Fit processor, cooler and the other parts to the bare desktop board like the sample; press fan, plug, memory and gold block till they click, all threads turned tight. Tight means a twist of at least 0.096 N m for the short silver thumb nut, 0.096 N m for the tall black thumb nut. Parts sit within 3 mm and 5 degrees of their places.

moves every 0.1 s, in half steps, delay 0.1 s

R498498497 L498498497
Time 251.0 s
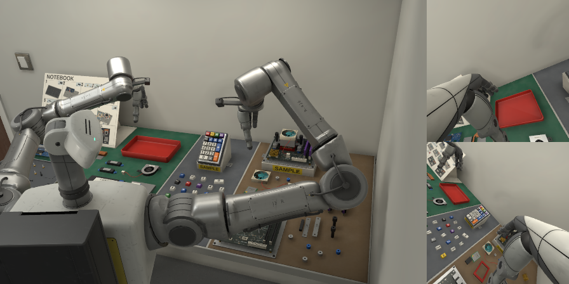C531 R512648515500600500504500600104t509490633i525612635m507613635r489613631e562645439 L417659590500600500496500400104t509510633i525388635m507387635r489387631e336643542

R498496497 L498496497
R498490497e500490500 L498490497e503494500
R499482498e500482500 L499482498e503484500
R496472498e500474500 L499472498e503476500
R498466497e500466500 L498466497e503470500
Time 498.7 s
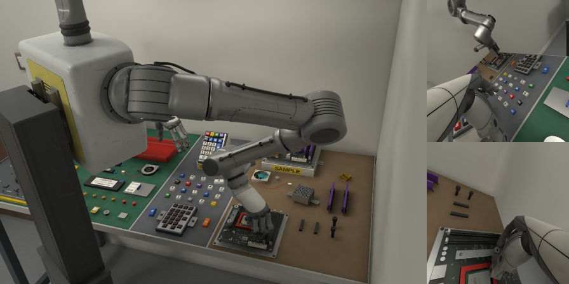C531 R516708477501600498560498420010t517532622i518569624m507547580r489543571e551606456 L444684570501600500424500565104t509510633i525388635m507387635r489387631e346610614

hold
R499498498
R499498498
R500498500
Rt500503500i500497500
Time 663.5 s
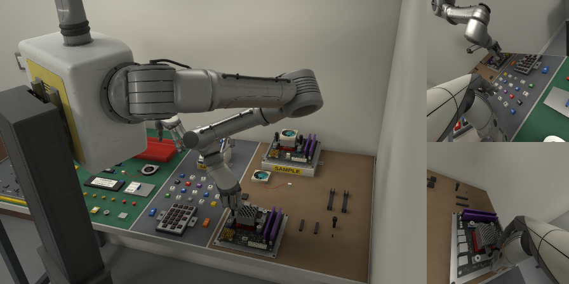C531 R497700495501600497537497407000t518541622i519564623m507547573r489544565e544603483 L443684570501600500424501565104t509510633i525388635m507387635r489387631e346610614

R502500499502616499500t504531482m500500497r500501497
R502500499502618499500t504531482m500501497
R502500499501618502500t504531482r500501498
R502500499501616502500t504532481m500501498e523498392
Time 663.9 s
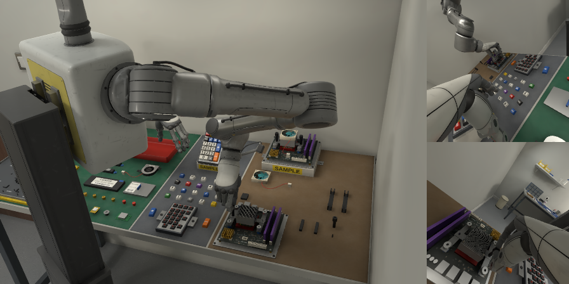C531 R498700495500600498457498410000t518541622i519563623m507547569r489545561e550604467 L444684570501600500424501565104t509510633i525388635m507387635r489387631e346610614

R500500497500616500500t504532481m500501499r500501499
R500500497502616499500t504532481
R500500497502616499500t504532481e503494379
R500500497503616500500t504532481
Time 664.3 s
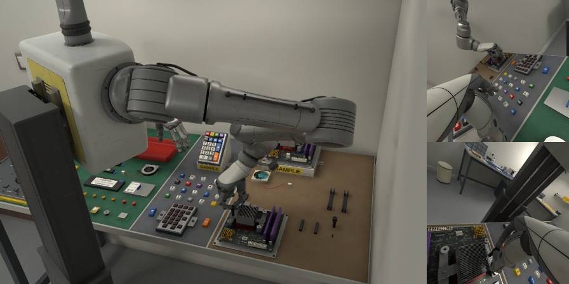C531 R498700495499600499405498470000t518541622i519563623m507548568r489546560e553604444 L444684570501600500424501565104t509510633i525388635m507387635r489387631e346610614

R500500497503616500500t504532481
R500500497502616499500t504532481
R499500496500610500500t504532481
R498500497503604500500t503532481
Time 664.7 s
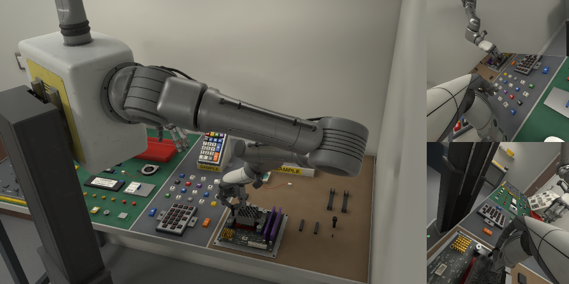C531 R499700495499600499418499557000t518541622i520563623m507548568r489546560e548606413 L444684569501600500424501565104t509510633i525388635m507387635r489387631e346610614

R496500498503598500500t503532481
R495500496503594500500t504532480i506470479
R494502495503592498500t504533480e369620398
R492502496502590496500t504533480i506471480e354626418
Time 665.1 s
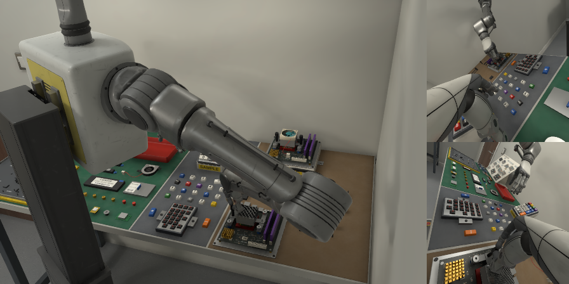C531 R499700495498600501470498595000t518540623i520562623m507548568r489546560e528625389 L444684569500600500424500565104t509510633i525388635m507387635r489387631e346610614

R492502496500592497500t504533480e346624444
R493502498500592497500t504533480
R493502498500592497500t504533480
R493504498500592497500t504533480
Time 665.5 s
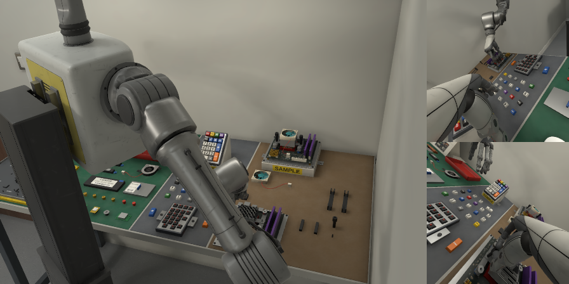C531 R499700494500600502524498597000t518540623i520562623m507548568r489546560e506642382 L444684569500600500424500565104t509510633i525388635m507387635r489387631e346609614

R493504500499592498500t504533480
R493504500499592498500t504533479e347590565
R491504501500590500500t504533480i506471479
R491504504500590500500t504533480
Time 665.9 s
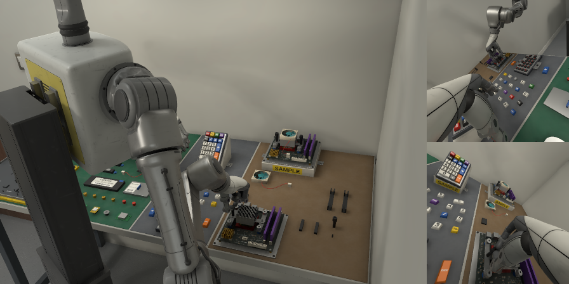C531 R499700493502600502577498564000t518540623i519561623m507548568r489546560e475662388 L444684569500600500424500565104t509510633i525388635m507387635r489387631e346610614

R490504507499592498500t504533480e374554612
R491504509499590498500t504533480e389542620
R491504509497566500500t504533480e425526594
R494502512498532501500t504533480
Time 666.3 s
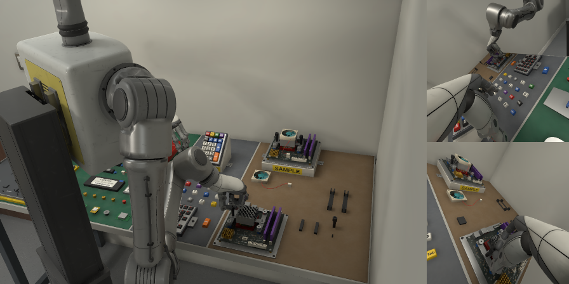C531 R498700492502600501600498508000t518540623i519560622m507548568r489546560e450672406 L444684569501600500424500565104t509510633i525388635m507387635r489387631e346610614

Rt504532481
Rt504532480
Rt504530483i506475483
Rt501514494i502488494
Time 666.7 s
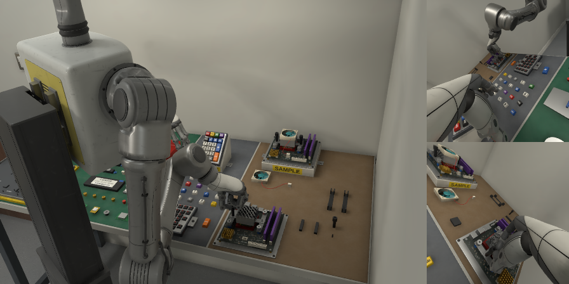C531 R498700492502600500600498501000t518540623i519560622m507548568r489546560e445673412 L444684569500600500424500565104t509510633i525388635m507387635r489387631e346610614

Rt500499500i501500500
Ri500501500
Rt500499500i500501500
hold
R497502502t500499500i500501500
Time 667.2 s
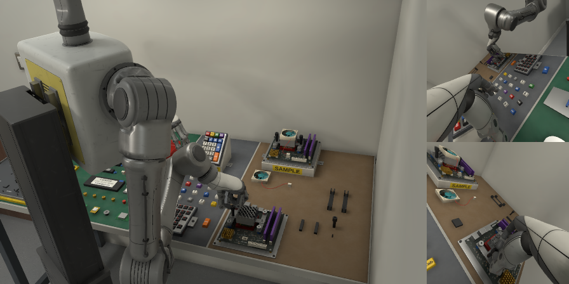C531 R498700494502600500600498501002t517537623i519562622m507548568r489546560e445674413 L444684570501600500424500565104t509510633i525388635m507387635r489387631e346610614

Rt499495499i499505500m500499502r500499502
Rt499493499i499509500m500499506r500499505
Ri499509501m500498508r500497507
Rt500499500i500503501m500499508r500498507
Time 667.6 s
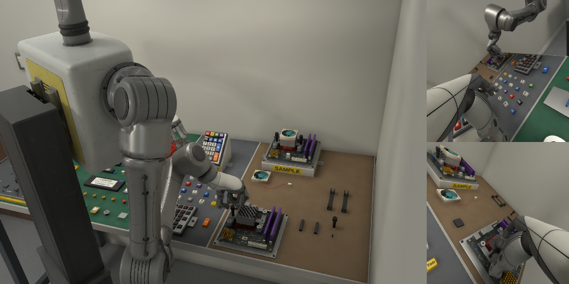C531 R498700494502600500600498501009t517533622i518568623m507547571r489545562e445674413 L443684570501600500424501565104t509510633i525388635m507387635r489387631e346610614

R499484498t500499500m500500506r500499506
R500464497t500501500
R528456494500488500500
R566466489500472500500e576498475
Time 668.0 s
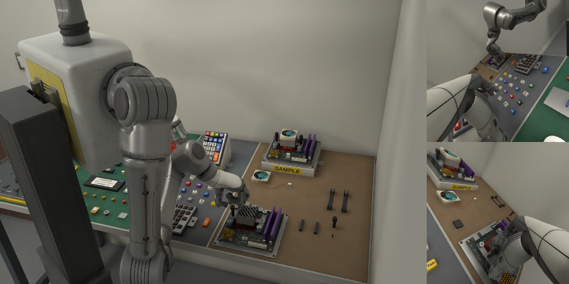C531 R498697494502600500600498501012t516531622i518571624m507547579r489543570e445674414 L444684570501600500424501565104t509510633i525388635m507387635r489387631e346610614

R604480484502454499500m500500501e615488444
R625492478502444499500e634470422
R635496478500440500500e642452414
R635496478500440500500t500499500e645432414
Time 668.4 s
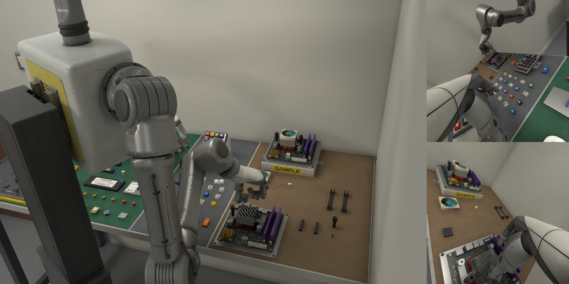C531 R519693491502600500594498534011t517531622i518571624m507547580r489544571e473669401 L444684570501600500424501565104t509510633i525388635m507387635r489387631e346610614

R636496480502440499500e642414416
R635498478502440499500
R635500478503440500500
R635504478503440500500
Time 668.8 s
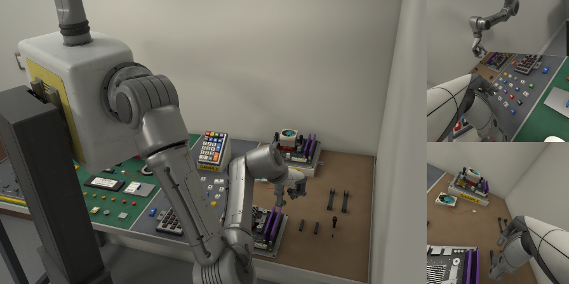C531 R543693488501600499575499566012t516531622i518571624m507547580r489544571e494655389 L444684570501600500424500565104t509510633i525388635m507387635r489387631e346609614

R622516481504446499500
R603532485504456499500
R577542486503468500500
R553542488502478499500
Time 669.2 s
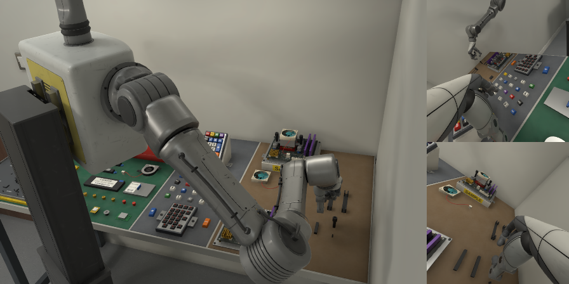C531 R568697485501600501545499589012t516530622i518571624m507547580r489544571e517635384 L444684569500600500424500565104t509510633i525388635m507387635r489387631e346610614

R529534492502488499500
R509520496
R499510498
R497504500
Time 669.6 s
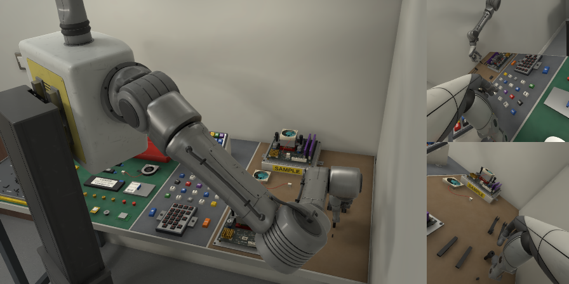C531 R576704484500600502535498594012t516530622i518571624m507547580r489544571e522631387 L444684569500600500424500565104t509510633i525388635m507387635r489387631e346609614

hold
hold
R497500500
hold
hold
